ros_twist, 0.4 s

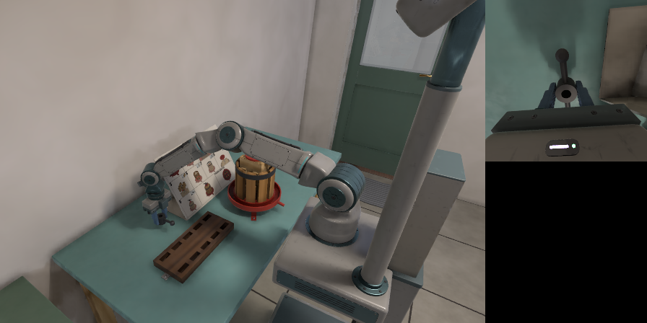R 717 101 49, 0 0 -100, -5 -100 0, 38. Base. Camera -6 741 894, 40 -75 -53, -88 -48 1

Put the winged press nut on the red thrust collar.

twist: {linear: {x: -0.119, y: -0.020, z: 0.174}, angular: {x: -0.01, y: -0.01, z: 0.14}}
gripper: {position: 0.000}
cmd_vel: {linear: {x: 0.000, y: 0.000}, angular: {z: 0.002}}
